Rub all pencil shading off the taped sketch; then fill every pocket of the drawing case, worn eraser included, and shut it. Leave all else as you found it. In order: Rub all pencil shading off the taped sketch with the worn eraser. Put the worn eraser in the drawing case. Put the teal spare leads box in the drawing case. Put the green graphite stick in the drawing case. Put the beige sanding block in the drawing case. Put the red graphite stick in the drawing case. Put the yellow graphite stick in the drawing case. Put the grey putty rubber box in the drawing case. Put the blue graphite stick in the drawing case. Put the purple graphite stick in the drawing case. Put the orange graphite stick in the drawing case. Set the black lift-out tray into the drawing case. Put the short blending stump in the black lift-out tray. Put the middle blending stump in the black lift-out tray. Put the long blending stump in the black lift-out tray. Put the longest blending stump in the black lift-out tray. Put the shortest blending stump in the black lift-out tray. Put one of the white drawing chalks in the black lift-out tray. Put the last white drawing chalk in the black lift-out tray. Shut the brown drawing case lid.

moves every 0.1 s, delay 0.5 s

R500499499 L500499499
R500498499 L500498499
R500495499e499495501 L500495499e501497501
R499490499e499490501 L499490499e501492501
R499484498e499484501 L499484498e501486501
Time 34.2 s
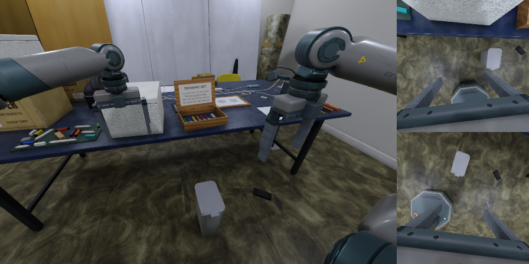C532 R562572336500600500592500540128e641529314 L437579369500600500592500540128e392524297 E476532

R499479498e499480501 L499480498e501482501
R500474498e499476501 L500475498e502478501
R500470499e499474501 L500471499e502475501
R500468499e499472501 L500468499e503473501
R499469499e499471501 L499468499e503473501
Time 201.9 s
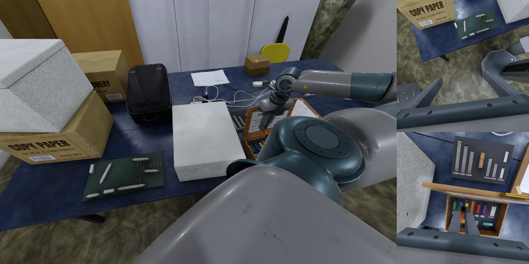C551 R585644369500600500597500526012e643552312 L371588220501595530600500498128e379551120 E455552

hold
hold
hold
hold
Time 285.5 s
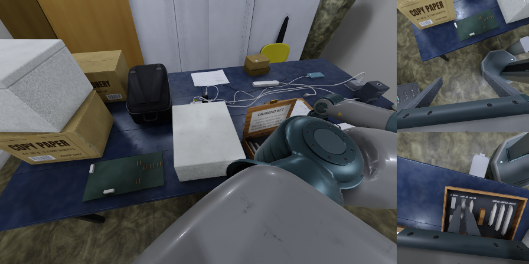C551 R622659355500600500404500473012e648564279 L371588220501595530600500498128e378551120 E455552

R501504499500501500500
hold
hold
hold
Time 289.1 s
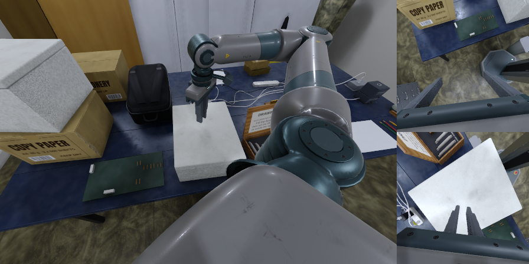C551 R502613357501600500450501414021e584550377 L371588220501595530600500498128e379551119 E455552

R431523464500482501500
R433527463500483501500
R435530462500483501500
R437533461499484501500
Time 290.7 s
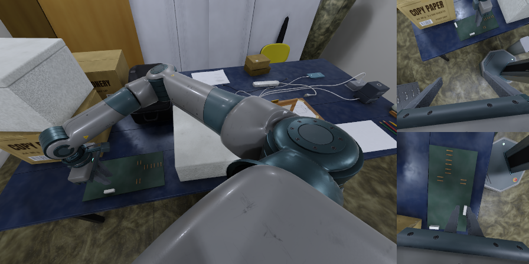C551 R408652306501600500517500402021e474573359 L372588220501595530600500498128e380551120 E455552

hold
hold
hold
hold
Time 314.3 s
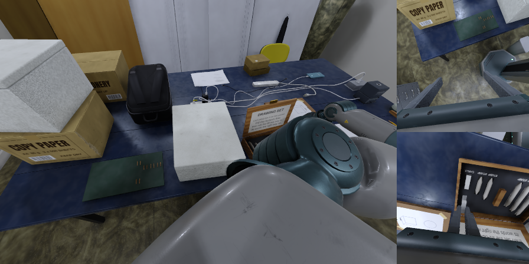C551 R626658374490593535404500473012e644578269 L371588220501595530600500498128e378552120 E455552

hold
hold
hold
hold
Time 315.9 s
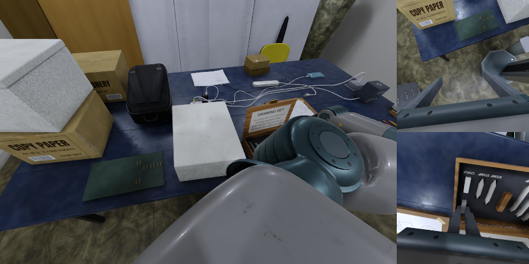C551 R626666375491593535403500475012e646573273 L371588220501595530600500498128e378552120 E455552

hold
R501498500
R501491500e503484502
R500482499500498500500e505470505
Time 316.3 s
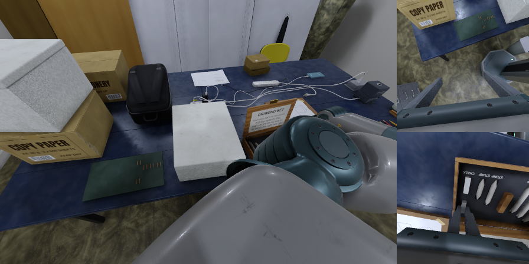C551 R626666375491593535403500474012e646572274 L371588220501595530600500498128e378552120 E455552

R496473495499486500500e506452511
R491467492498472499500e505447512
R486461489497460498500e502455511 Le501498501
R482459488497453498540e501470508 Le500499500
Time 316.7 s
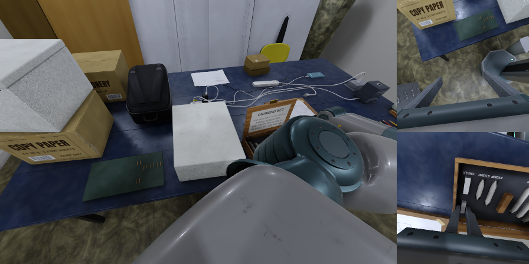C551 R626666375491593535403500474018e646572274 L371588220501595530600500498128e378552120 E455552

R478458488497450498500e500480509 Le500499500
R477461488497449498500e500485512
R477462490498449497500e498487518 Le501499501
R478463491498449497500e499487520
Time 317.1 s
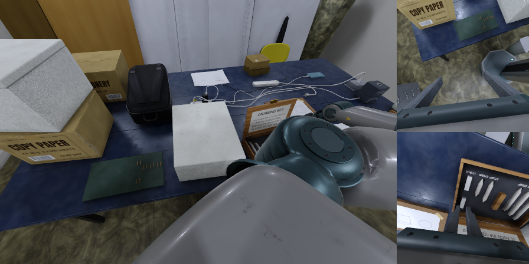C551 R625658373486594532408500461018e648558277 L371588220501595530600500498128e378552120 E455552

R478464493499448497500e498487523
R478463495500448496500e497486526
R478465497500449496500e496488529
R479466499501449496500e495491531
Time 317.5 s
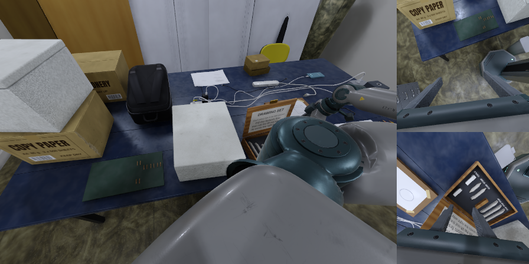C551 R617644369475595517446500416058e648550280 L371589220501595530600500498128e378552120 E455552

R480467503501449497500e494492533
R480468506502449497500e493494534
R480470511502450497500e492499537
R481472516503450498500
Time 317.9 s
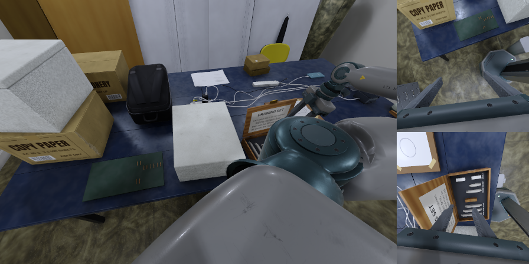C551 R610631367474597499506501400058e647544288 L371588220501595530600500498128e378551120 E455552

R483476523503450498500
R486480528504450499500
R489486533504451499500
R492492535504455500500e487507535
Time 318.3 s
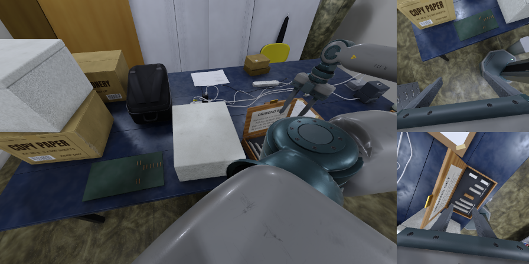C551 R602619367484598487564500423058e646541299 L371588220501595530600500498128e378551120 E455552

R496497531503464500500e489508528
R499501524502474500500
R501501514501485500500
hold
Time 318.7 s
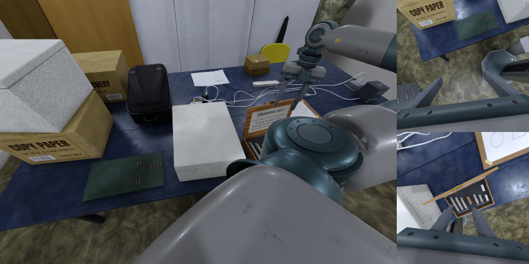C551 R596610375496599484597500475058e642541313 L371588220501595530600500498128e379551120 E455552

hold
R501499499501500500500
hold
hold
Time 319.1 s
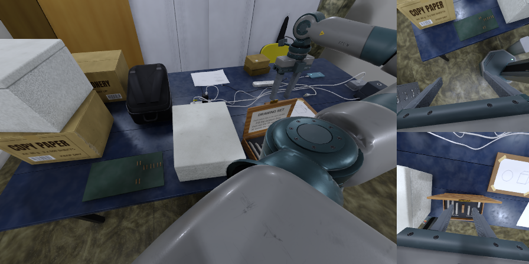C551 R594608386503599487598500522058e638543323 L371588220501595530600500498128e379551120 E455552

hold
hold
hold
R501499498
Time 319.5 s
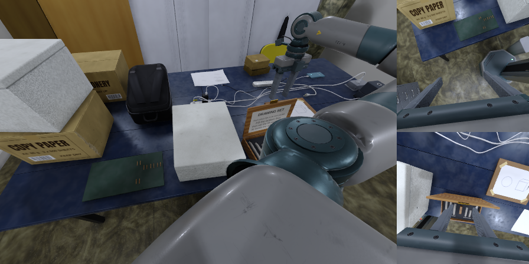C551 R594608388503599488596500528058e637543325 L371588220501595530600500498128e378551120 E455552

hold
R501499498
hold
hold
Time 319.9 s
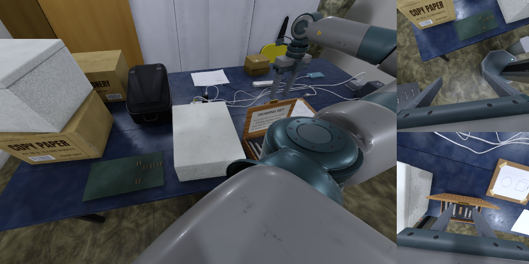C551 R594608388503599488596500528058e638543324 L371588220501595530600500498128e378551120 E455552

R501508499
R501517500
R501521500
R500518500
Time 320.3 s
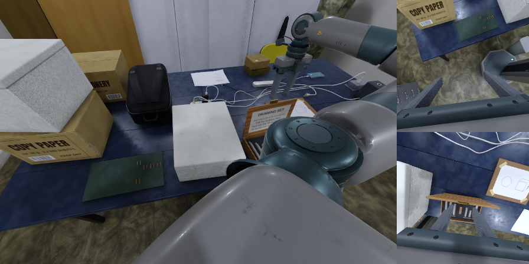C551 R594608388503599488596500528058e638543324 L371588220501595530600500498128e378551120 E455552

R500512499
hold
hold
hold
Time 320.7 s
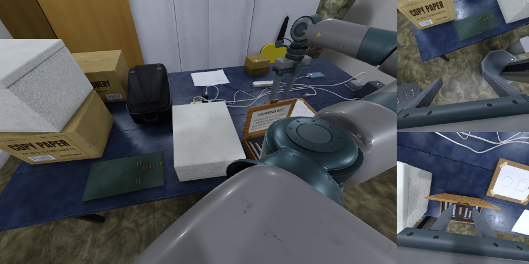C551 R595611388503599488596500528058e638543324 L371588220501595530600500498128e378551120 E455552

R501500499501501500477
hold
hold
R501499499500500500500
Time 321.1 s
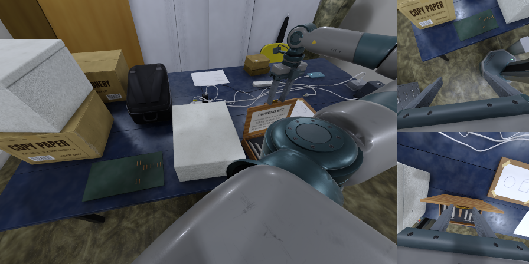C551 R594616388503599488596500528058e638543324 L371588220501595530600500498128e378551120 E455552

R501499498
R502498495
R503497490
R506496482e506499486
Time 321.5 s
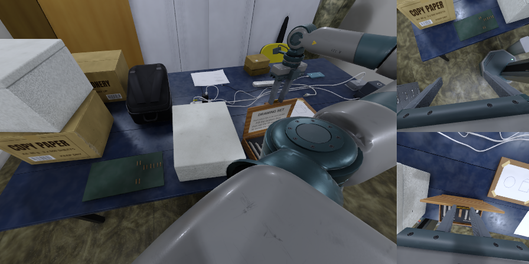C551 R594616388503599489596500527039e638543324 L371588220501595530600500498128e379551120 E455552

R508495475e509500479
R510496467499500500500
R511497462
R512500459
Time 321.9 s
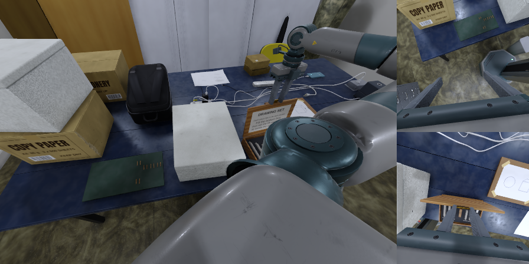C551 R594616388503599489596500527040e638543323 L371588220501595530600500498128e379551120 E455552

R512503458
R512507458e510498461
R512510460499500500500e508501464
R512513461
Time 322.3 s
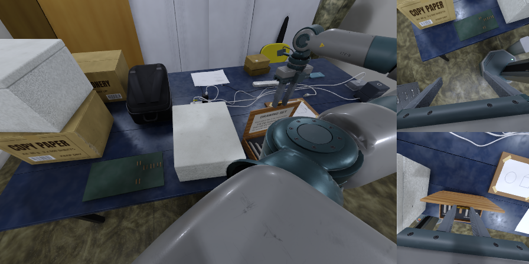C551 R597615380503599489596500527040e641543316 L371588220501595530600500498128e379551120 E455552

R511516462498500500505
R511519463
R510522465
R510524467e502505472
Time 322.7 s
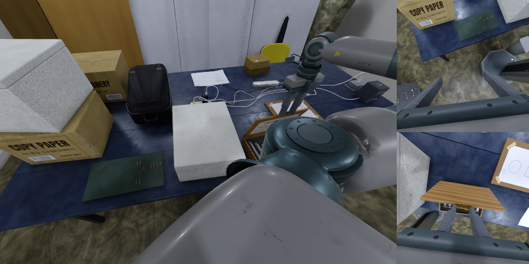C551 R600617366503599489596500527040e645541303 L371588220501595530600500498128e379551120 E455552

R509527469e502508473
R509529472e501510477
R508531474e500509482
R507533477e500504487
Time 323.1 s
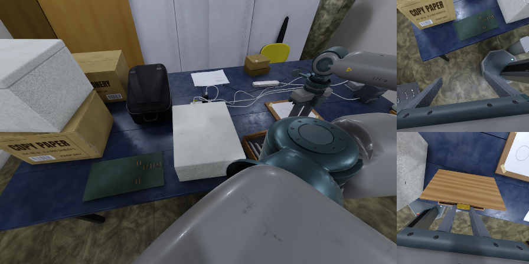C551 R604623353504599488596500527040e647541290 L371588220501595530600500498128e379551120 E455552

R506535479498500500500e499492500
R505536482e498480512
R504536486e497476523
R503534490e497480527
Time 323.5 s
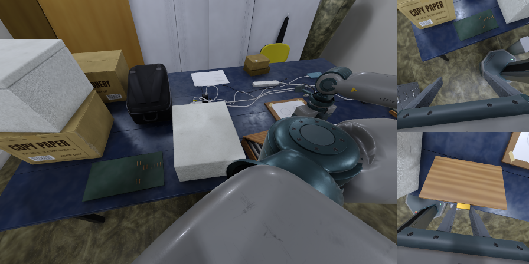C551 R607632341504599488596500527040e648543280 L371588220501595530600500498128e378551120 E455552

R502531492e496486530
R502525495e496489528
R501520496e496488526
R501515498e496492523
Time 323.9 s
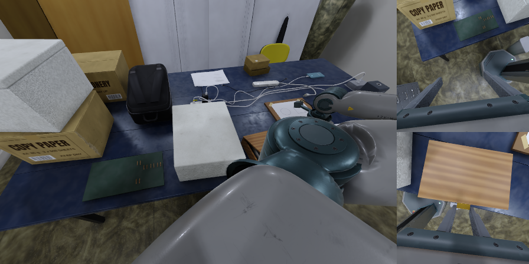C551 R609645334504599487596500527040e648542278 L371588220501595530600500498128e378551120 E455552

R501511498e496493520
R501507499
R501505499
R500504499
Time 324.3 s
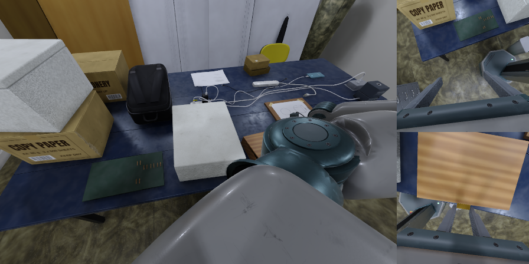C551 R610657331504599487596500527040e647536287 L371588220501595530600500498128e378551120 E455552

R500503499
R500502499
R500502499
hold
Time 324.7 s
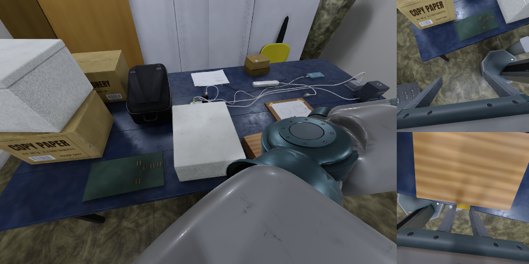C551 R610661330504599487596500527040e645534294 L371588220501595530600500498128e378551120 E455552

R500501499
hold
hold
R500500500500500500500
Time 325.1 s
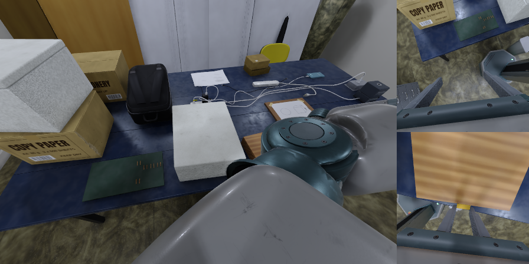C551 R610663330504599487596500527040e645534295 L371588220501595530600500498128e378551120 E455552

hold
hold
hold
hold
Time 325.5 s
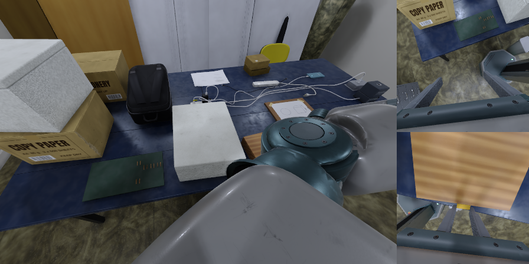C551 R610663330504599487596500527040e645534295 L371588220501595530600500498128e379551120 E455552

hold
hold
hold
R500500500500500500516
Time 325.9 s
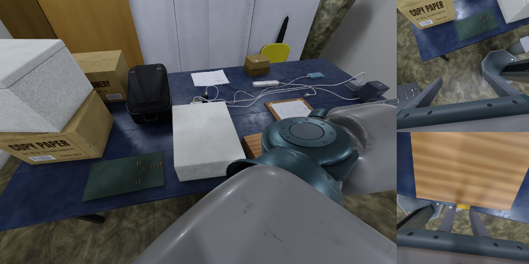C551 R610663330504599487596500527040e645534295 L371588220501595530600500498128e378551120 E455552

hold
hold
hold
R501496499
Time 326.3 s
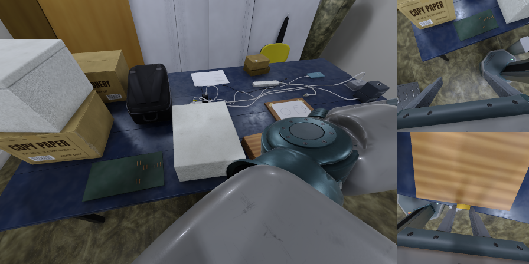C551 R610663330504599487596500527040e645534295 L371588220501595530600500498128e378551120 E455552

R501485499
R500472500499500500500
R499461506e497477488
R497453514e496476489
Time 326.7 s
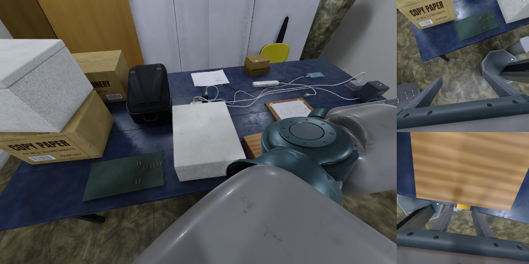C551 R610663330504599486596500527056e645534295 L371588220501595530600500498128e378551120 E455552

R495447522e495476492
R493443529500500500540e494477497
R490444535500500500540e493481506
R488448539500500500533e493485514
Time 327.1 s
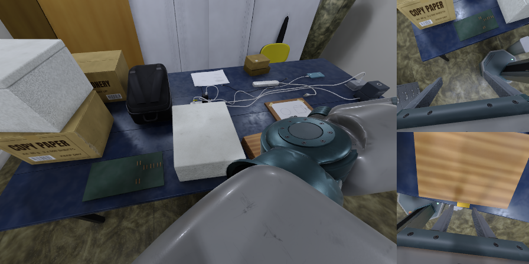C551 R610659330504599486596500527056e645531293 L371588220501595530600500498128e378551120 E455552

R486459541e494494523
R486472540499500500500e496500528
R489490532
R493502522
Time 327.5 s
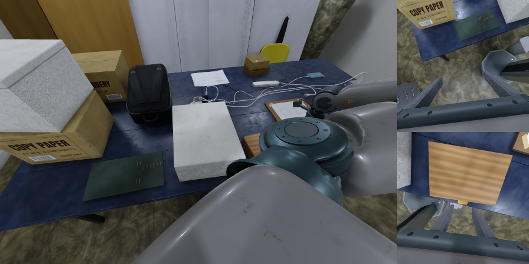C551 R609641337504599486596500527067e643523290 L371588220501595530600500498128e378551120 E455552

R497506511
hold
hold
hold
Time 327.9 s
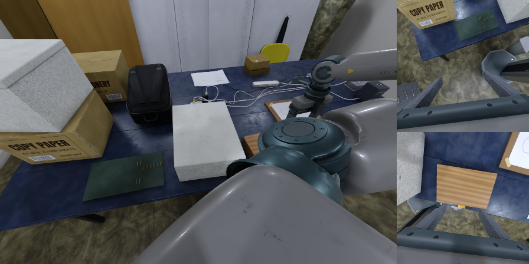C551 R605625351504599485596500527100e641519297 L371588220501595530600500498128e379551120 E455552

hold
hold
hold
hold
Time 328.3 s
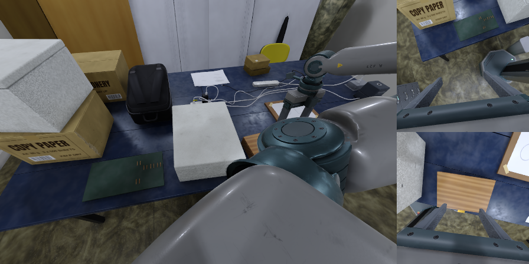C551 R603626356504599485596500527100e641521303 L371588220501595530600500498128e378551120 E455552

hold
hold
hold
hold
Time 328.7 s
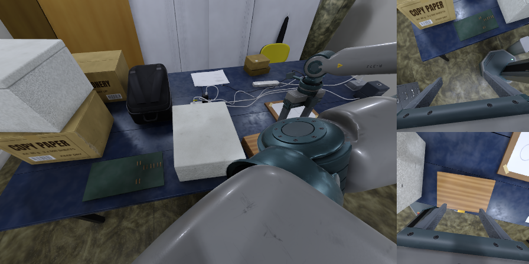C551 R603626357504599485596500527100e641521303 L371588220501595530600500498128e379551120 E455552

hold
hold
hold
hold
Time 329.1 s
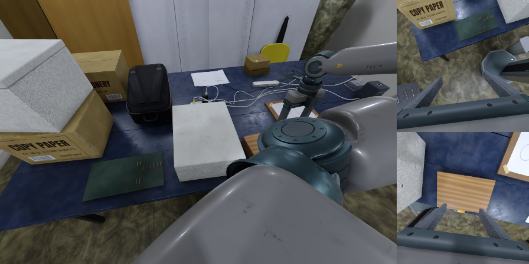C551 R603626357504599485596500527100e641521303 L371588220501595530600500498128e379551120 E455552

hold
hold
hold
hold
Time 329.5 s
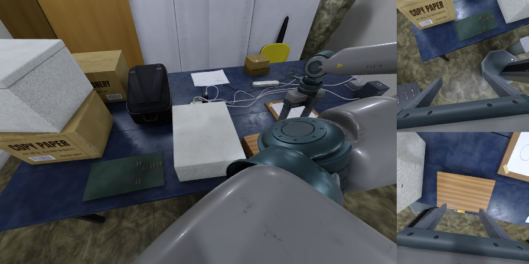C551 R603626357504599485596500527100e641521303 L371588220501595530600500498128e378551120 E455552

hold
hold
hold
hold
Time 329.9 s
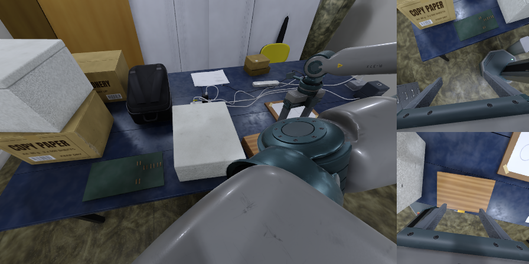C551 R603626357504599485596500527100e641521303 L371588220501595530600500498128e378551120 E455552

done
